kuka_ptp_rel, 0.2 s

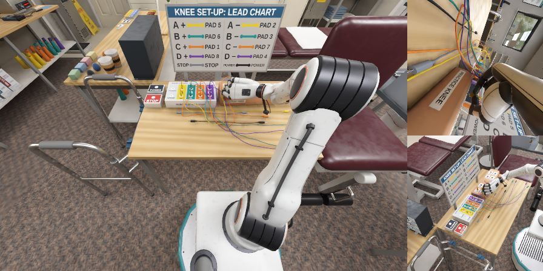R joints 21 26 107 65 82 128, 732 5 100, 91 25 -33, -26 97 1, 0, tips 23 54 155, 27 79 158, 9 65 89, -14 62 79, -31 59 72. Torso joints 329. Base. Head 0 54. Camera 14 156 625, 58 0 -81, 0 -100 0

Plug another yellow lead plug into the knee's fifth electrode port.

PTP_REL {A1 0.01, A2 0.06, A3 0.04, A4 0.04, A5 0.00, A6 -0.12}
